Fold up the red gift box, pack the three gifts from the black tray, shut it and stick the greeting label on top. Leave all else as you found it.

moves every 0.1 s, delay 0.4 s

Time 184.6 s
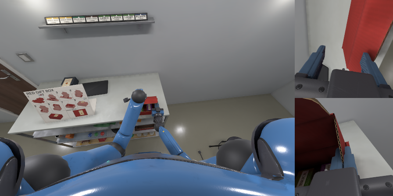C555 R520686368496513599600504504006e557653243 L486654360495582558507558419076e458649266 E496556

L498516516
L498510511
L499504503
L501497495
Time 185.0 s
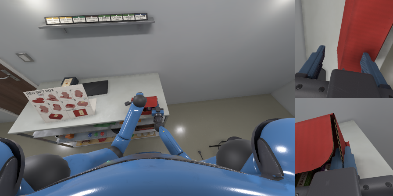C555 R520686368496514599600504503006e557653242 L486665361495581558507559419076e456651262 E496556

L501491488
L501486487
L501484490
L501490495
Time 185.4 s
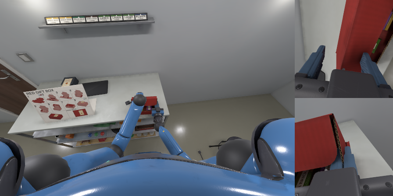C555 R520686368496514599600504503006e557653242 L486669365495581558507559419076e456650263 E496556

L500497499
hold
hold
R500499500500500500540
